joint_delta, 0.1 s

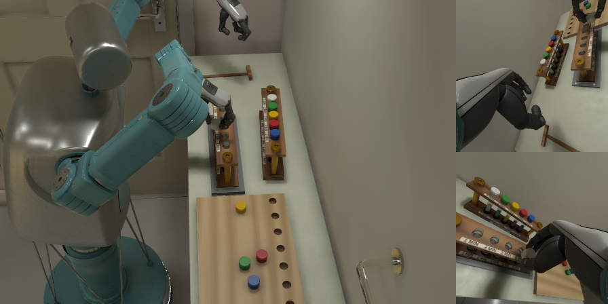R joints 145 1 -99 108 97 -91 122, 421 33 160, -1 -1 -100, 94 -33 -1, 21, tips 14 29 124, 21 63 125, 5 66 125. L joints 142 75 -101 100 113 -78 -13, 498 354 210, 0 0 -100, -76 65 0, 19, tips 17 -23 106, 17 -71 107, 6 -43 75. Torso joints 191. Base. Camera 367 -965 1066, 6 70 -72, 100 -8 0

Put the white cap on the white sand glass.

R440444537413428498410485t502515496i499490497m500496498 L499500500499500501499499t501500500i500500500m500500500 B500500500
